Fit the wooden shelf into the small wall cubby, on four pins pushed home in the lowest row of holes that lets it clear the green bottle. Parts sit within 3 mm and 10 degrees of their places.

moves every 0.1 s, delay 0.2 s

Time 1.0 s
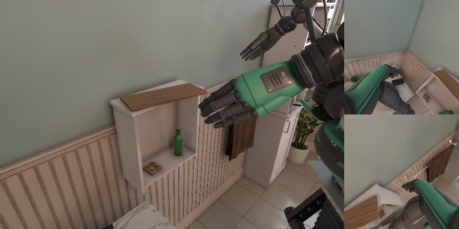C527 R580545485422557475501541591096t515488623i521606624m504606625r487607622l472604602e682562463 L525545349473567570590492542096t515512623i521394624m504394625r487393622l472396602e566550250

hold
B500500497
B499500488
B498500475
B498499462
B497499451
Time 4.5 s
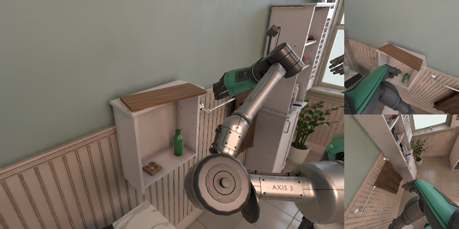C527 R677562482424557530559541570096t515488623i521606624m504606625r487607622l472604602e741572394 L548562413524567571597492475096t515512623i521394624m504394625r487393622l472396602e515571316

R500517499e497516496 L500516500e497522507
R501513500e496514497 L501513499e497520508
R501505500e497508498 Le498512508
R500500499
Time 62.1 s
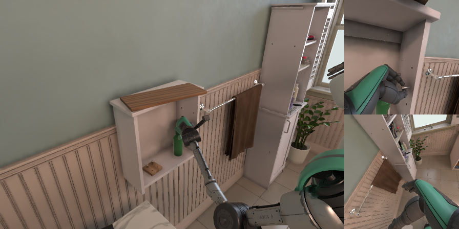C527 R678571482424557530559541569096t515488623i521606624m504606625r487607622l472604602e740581391 L518636479537559572565539435003t515466625i516439626m507456565r490458558l478459552e541642351

Lm500499504r500503504l500501504
L500500500m499499504r500501506l500501503
L499500499m500502505l500500502
L496500496m500502504r500499503l500500502
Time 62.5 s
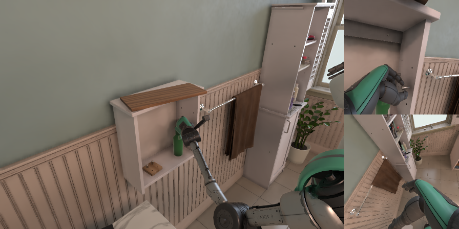C527 R678570482424557530559541569096t515488623i521606624m504606625r487607622l472604602e740581391 L518636479537559572565539435007t514469625i515437626m507455567r490460560l478460555e541642351

L494500493500500501500m500501504r500500502
L493500490499501502500r500500502
L494499490499501503500l501500502
L497499492499501504500
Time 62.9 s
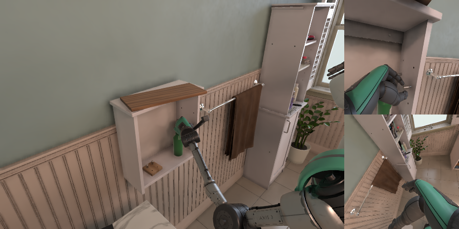C527 R678571482424557530559541569096t515488623i521606624m504606625r487607622l472604602e740581391 L516636477536559572565540435006t514469625i516437626m507457573r490460564l478460557e540642350

L500499495500500504500
hold
hold
Ll500501500
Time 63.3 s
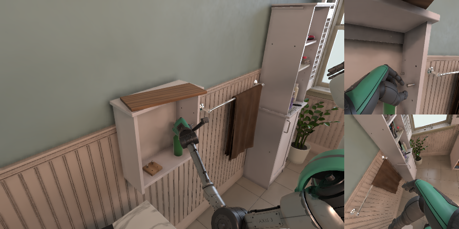C527 R678570482424557530559541569096t515488623i521606624m504606625r487607622l472604602e740581391 L515636474534561571562542434007t514469625i516437626m506456574r490460566l479460559e539642347

hold
Lt500494500i500506500
hold
Li500506500
Lt501495500i501506500
Lt501495500i501506500
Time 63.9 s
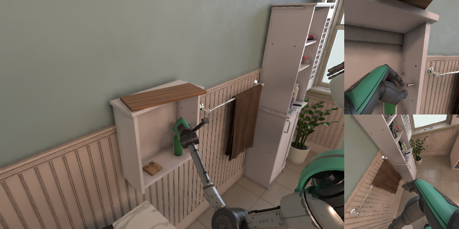C527 R678570482424557530559541569096t515488623i521606624m504606625r487607622l472604602e740581391 L515636474534561571562542434001t515465625i516441626m506456574r490460566l479461559e539642347

Lt500495500i501506499
L501500501t500497499i501505499
L504499503499500500500t500492497i501509497m500500499r500500499l500499499
L507499506t500494498i500505498m500500497r500500497l500499498
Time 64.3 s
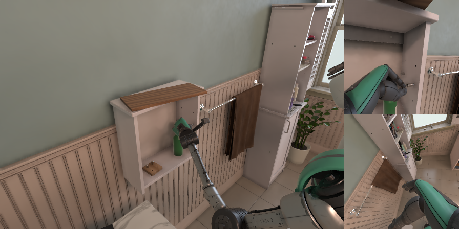C527 R678570482424557530559541569096t515488623i521606624m504606625r487607622l472604602e740581391 L515636474534561571562542434000t515460625i517447626m506456574r490460566l479461559e539642347

L510499508i501505498l501500497
L516500511m500500497r500500497l500500497
L524500516m500500497r500499498
L527501518500502500500l500499499
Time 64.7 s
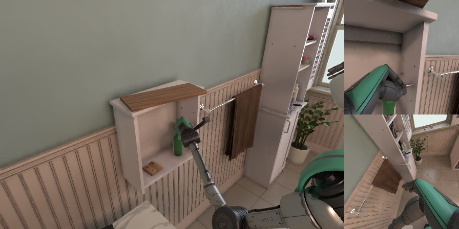C527 R677570482424557530559541570096t515488623i521606624m504606625r487607622l472604602e739581392 L516636475533562571563542434000t515460625i517449625m506456571r490460564l479461557e540642348

Lr500499499
L520501513i501504499
Ll500500499
Lt501496498
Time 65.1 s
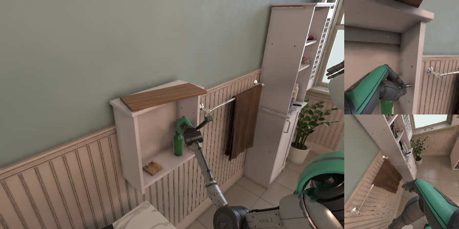C527 R676570481424558530559541570096t515488623i521606624m504606625r487607622l472604602e739581392 L518636476532562572563542435000t515460625i517449625m506456569r490459562l479460555e542643350

hold
Li501503499r499500499
L518501512t501497498i501501499r499500500l500500501
L511501507t500503500i500494501m500500502r500500502l500500502
L504500503t500511500i499486501m500500505l500500503
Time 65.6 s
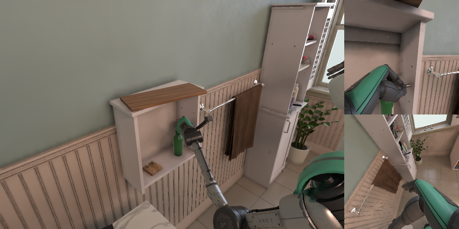C527 R676570481424558531559541570096t515488623i521606624m504606625r487607622l472604602e739581392 L518636476531562571563542435000t515461624i517450625m506456569r490459561l478460555e542643350

L498500498t500513500i499485500m500500505r500500502
L494500495t500510500i499484500m500500504r500500502
L492500494t500504500i499487500r500500502l500500502
L491500493499501501500i499496500r500500502
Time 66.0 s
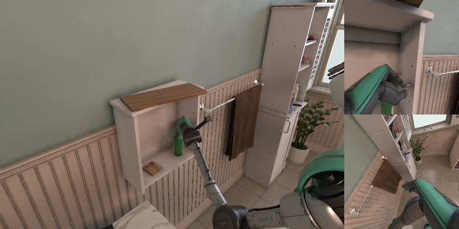C527 R678570482424557531559541569096t515488623i521606624m504606625r487607622l472604602e740581391 L518636476533562571562542434004t515469624i516442625m506456573r490459563l478460557e540642349

L492500493498501504500i499500500
L491501493495502508500r500501501l501501501
L489502491492503512500i500502500r500501501
L484503488490505516500
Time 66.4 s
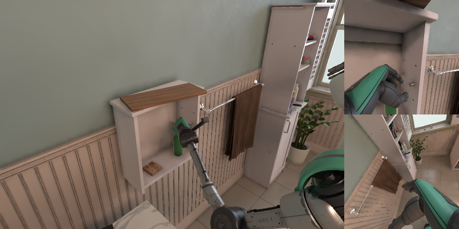C527 R678570482424557531559541569096t515488623i521606624m504606625r487607622l472604602e740581391 L514636473533564569560543432014t515473624i515431625m506456574r490459565l478460559e538641347

L480505486488506520500t500499500
L477508486487506522500
L476510487486506522500
L476512488486506522500
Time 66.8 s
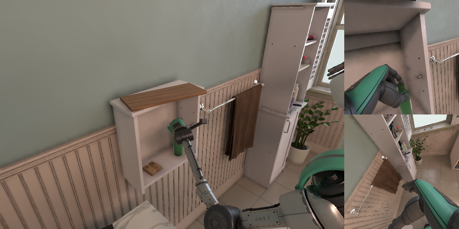C527 R678571482424557530559541569096t515488623i521606624m504606625r487607622l472604602e740581391 L507638468520579558545545423013t515473624i515433625m506456574r490460566l479461560e532636344

L477514490486506522500
L477515491486506523500
L476516492486506523500
L476518492486506522500
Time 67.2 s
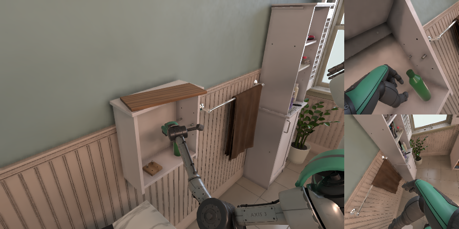C527 R678570482424557530559541569096t515488623i521606624m504606625r487607622l472604602e740581391 L496643462496592539524539411012t515472624i515433625m506456574r490460566l479461560e527629344

L476519493487506522500
L476519493487506522500
L476520493486506522500
L478519494487505521500
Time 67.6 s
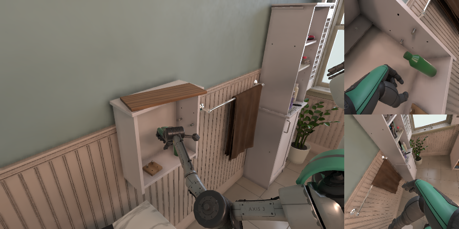C527 R678570482424557530559541569096t515488623i521606624m504606625r487607622l472604602e740581391 L484651458468592522504524403012t515472624i515433625m506456574r490460566l479461560e525625345

L481520495489505519500
L485517496492504514500
L490514497495503509500
L495510498497501506500
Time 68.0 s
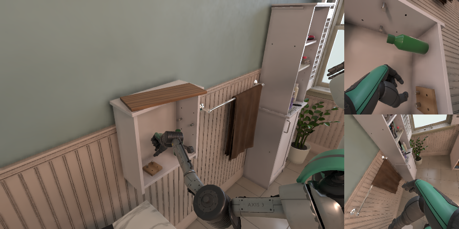C527 R678571482424557530559541569096t515488623i521606624m504606625r487607622l472604602e740581391 L474659454443581509491505400012t515472624i515433625m506456574r490460566l479461560e525623347

L498507499
L500504500
hold
hold
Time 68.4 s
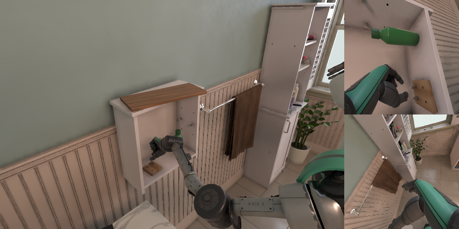C527 R678570482424557530559541569096t515488623i521606624m504606625r487607622l472604602e740581391 L470664453435576506489498401012t515472624i515433625m506456574r490460566l479461560e525624348

hold
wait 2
L499503498500501499500t500501500
L499507497t501493499i501506499m500500499r500500499l500500499
L500511498t500499500i500500501m499500500r499500500l500500499
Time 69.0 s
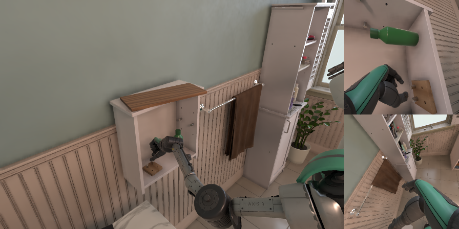C527 R678570482424557530559541569096t515488623i521606624m504606625r487607622l472604602e740581391 L470664453435576506489499401012t515472624i515433625m506456574r490460566l479461560e526624348

L500513500501500500500t500496499i500503499m500500499r500500499
L500513500t501486496i502513496m500500498r500500498l500499498
L500509500t500499500i500503499m501500500r501500500l500500501
L501504500t501493498i501508498m500500499r500500499l501500499
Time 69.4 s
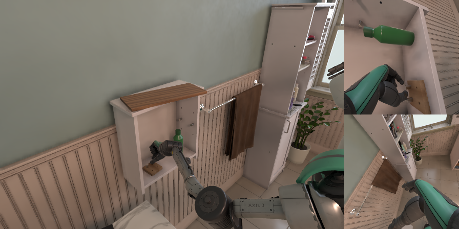C527 R678570482424557530559541569096t515488623i521606624m504606625r487607622l472604602e740581391 L470669453436576507488499401007t515468623i516436625m506456574r490460565l479461559e526625348

Lt501493498i501508498m500500497r500500497l501500498
Lt501493498i501508498
Li501506499m500500497l501500497
Lt501498500i500502500m500500497r500500497l501500498
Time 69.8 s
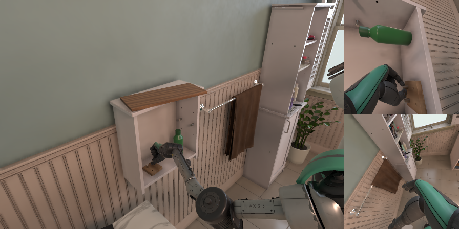C527 R678570482424557530559541569096t515488623i521606624m504606625r487607622l472604602e740581391 L470671453436576507488499401000t515464623i516441624m506456571r490460563l479461557e527626348

Lt500502501i499499501m500500497l500500498
Lt500501500m500500497r500499498
Lt501499500i500501500m500500499l500499499
Lt500498500i500502499l500499500
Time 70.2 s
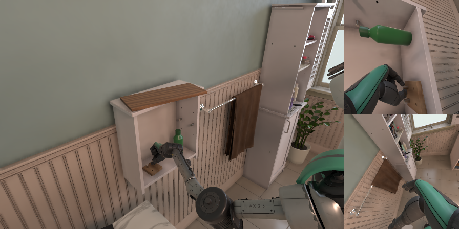C527 R678570482424557530559541569096t515488623i521606624m504606625r487607622l472604602e740581391 L470671453436576507488499401002t515466623i516441625m507456568r490460560l479461554e527626348

Lm500500501r499499501
hold
hold
hold
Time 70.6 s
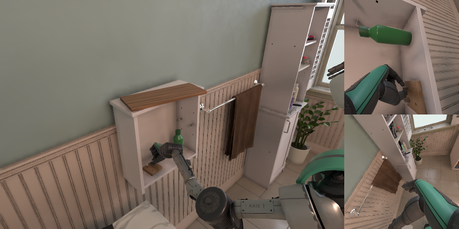C527 R678570482424557530559541569096t515488623i521606624m504606625r487607622l472604602e740581391 L470671453436576507488499401001t515465624i516441624m507456567r490459560l479460554e527626348

hold
hold
hold
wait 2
Lt500499500i500501500
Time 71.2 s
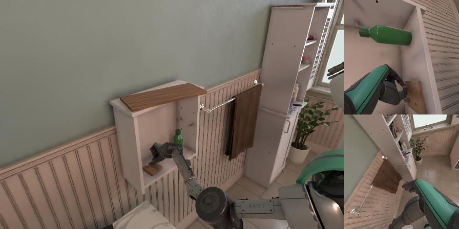C527 R678570482424557530559541569096t515488623i521606624m504606625r487607622l472604602e740581391 L470671453436576507488499401001t515465624i516441624m507456568r490459560l478460554e527626348

Lt500499500i500499500
Lt500501500
Lt500502500i500498500
Lt500503500i500498500
Li500498500
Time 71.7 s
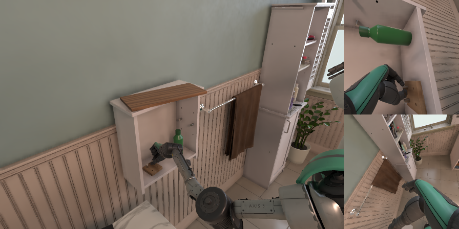C527 R678570482424557530559541569096t515488623i521606624m504606625r487607622l472604602e740581391 L470671453436576507488499401002t515465624i516440625m507456568r490459560l478460554e527626348

Lt500504500i499497500m500500502r500500502l500500502
Lr500501503l500501504
Li499497501m500499503r500502503
Lm500500502r500501503l501501503
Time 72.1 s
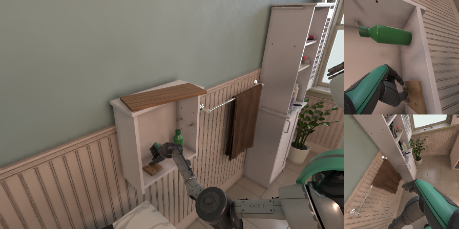C527 R678570482424557530559541569096t515488623i521606624m504606625r487607622l472604602e740581391 L470671453436576507488499401007t515469624i516437625m507456569r490459561l478460555e527626348

Lm500500502
Lt500501501m499500502r500500502
Lm499500502
L500498500m500500502r500500501
L500494500m500500502
L499489500
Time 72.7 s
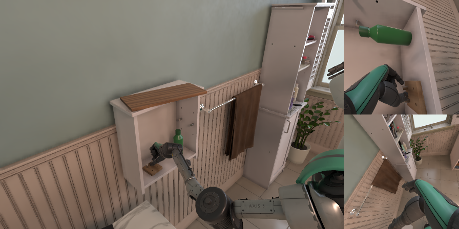C527 R678570482424557530559541569096t515488623i521606624m504606625r487607622l472604602e740581391 L470671453436576507488499401011t514472625i515435626m506456572r490460565l479461559e527626348

L500486500m500500501
L500486500
L500489500
L500492500
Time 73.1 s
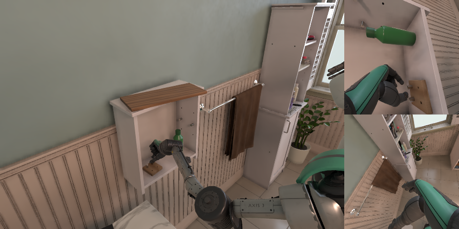C527 R678570482424557530559541569096t515488623i521606624m504606625r487607622l472604602e740581391 L470666453436576507488500401011t514472625i515435626m506456574r490460566l479461559e526625347

L500494500e497495499
L500496500
hold
hold
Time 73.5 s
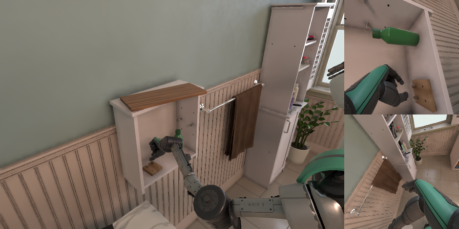C527 R678570482424557530559541569096t515488623i521606624m504606625r487607622l472604602e740581391 L470663453436576507488499401011t514472625i515435626m506456574r490460566l479461559e525623347

L500502500
hold
hold
L500500500
hold
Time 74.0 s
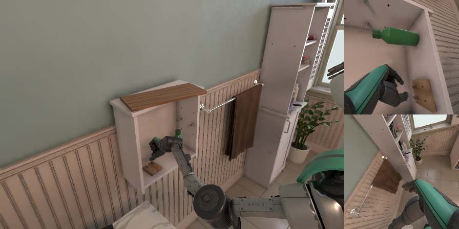C527 R678571482424557530559541569096t515488623i521606624m504606625r487607622l472604602e740581391 L470663453436576507488499401011t514472625i515435626m506456574r490460566l479461559e525623347

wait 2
L500505500t500498500i500502500
L500510500
L500514500
L500514500500500501500
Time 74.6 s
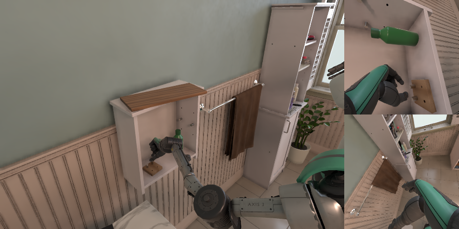C527 R678570482424557530559541569096t515488623i521606624m504606625r487607622l472604602e740581391 L470665453436576507488499401010t515471625i515435626m506456574r490460566l479461559e525623347

L500512500
L500509499
hold
L500501500
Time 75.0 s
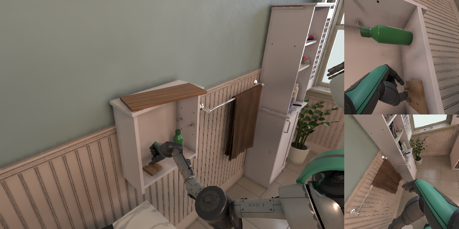C527 R678570482424557530559541569096t515488623i521606624m504606625r487607622l472604602e740581391 L470670453435576507488499401008t515470625i515436626m506456574r490460566l479461559e526625348

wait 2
Lt500496500i500503500
Lt501494500i501506500
hold
Lt500494500i501506500
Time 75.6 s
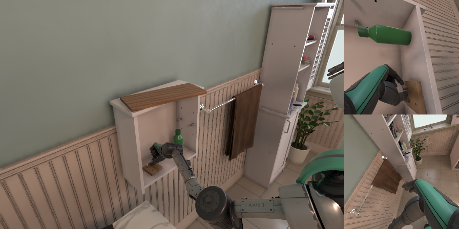C527 R678571482424557530559541569096t515488623i521606624m504606625r487607622l472604602e740581391 L470671453435576507488499401006t515468625i515438626m506456574r490460566l479461559e526626348

Lt500497499i500503499
Lt500493498i501507498m500500498r500499499l500500499
Lt501492497i501508497m500500497r500500497l500500497
Lt501491497i502509497l501500497
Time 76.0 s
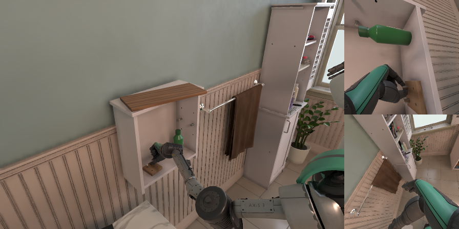C527 R678570482424557530559541569096t515488623i521606624m504606625r487607622l472604602e740581391 L470671453435576507488499401001t515465625i516441626m506456574r490460566l479461559e526626348

Lm500500497r500500497
Lm500500497r500500497l501499498
Lm500500497l500500498
Lm500500497r500500497l500500498
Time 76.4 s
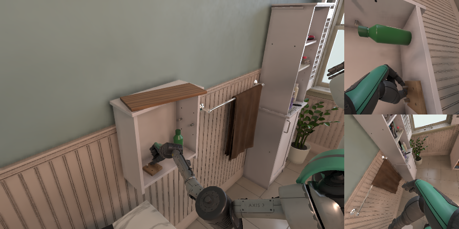C527 R678570482424557530559541569096t515488623i521606624m504606625r487607622l472604602e740581391 L470671453435576507488499401000t515464624i517442626m506456570r490460562l479461556e526626348

L500498500m500500497l500500498
L500495500
L500491499m500500497r500499498l500499499
L500490499
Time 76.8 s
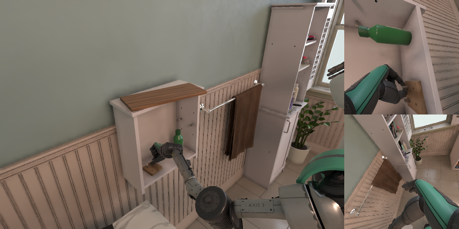C527 R678571482424557530559541569096t515488623i521606624m504606625r487607622l472604602e740581391 L470671453435576507488499401000t515464624i517442626m507456567r490460559l479460554e526626348

L500491500499500500500
L499492500498500501500i500508498r500498499l500499499
L499491500497499505500
L498488500495498509500
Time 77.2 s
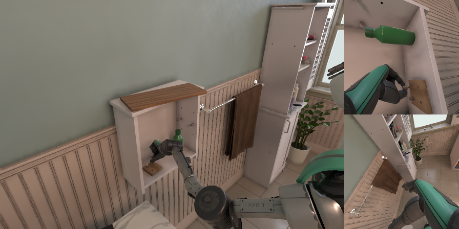C527 R678570482424557530559541569096t515488623i521606624m504606625r487607622l472604602e740581391 L470667453435576507488498401000t515464624i517442626m507456564r490459558l478460553e526624347

L498486500492498513500
L497485499489497517500
L495486498488497520500
L494485498487497521500
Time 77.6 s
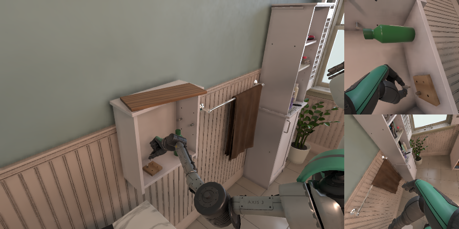C527 R678570482424557530559541569096t515488623i521606624m504606625r487607622l472604602e740581391 L469661452424565498492488401000t515464624i516441626m507456564r490458557l478459552e525623349

L493487498486496521500
L492487497487496521500
L492487497487496522500
L492487497487496522500
